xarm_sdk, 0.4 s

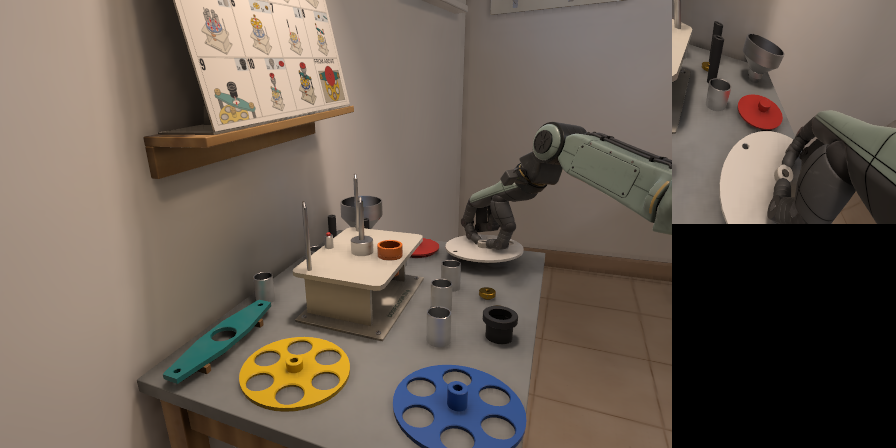R 344 -462 32, 9 5 -99, 55 -83 1, 7, tips 22 37 128, 25 73 131, 8 53 77, -13 50 68. Camera 500 439 397, 17 -93 -32, -99 -15 -6
arm.set_servo_cartesian([343.8, -462.1, 31.9, 179.7, -5.9, 33.4])
arm.set_gripper_position(53)
arm.move_thumb(22.1, 36.8, 128.1)
arm.move_index(24.9, 73.3, 130.7)
arm.move_middle(8.0, 52.9, 76.8)
arm.move_ring(-13.4, 50.3, 68.2)

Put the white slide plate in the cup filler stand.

arm.set_servo_cartesian([388.6, -423.6, 111.6, 179.8, -6.0, 24.6])
arm.set_gripper_position(0)
arm.move_thumb(23.7, 51.1, 121.9)
arm.move_index(26.9, 57.3, 122.7)
arm.move_middle(8.0, 53.0, 76.6)
arm.move_ring(-13.4, 52.2, 67.4)
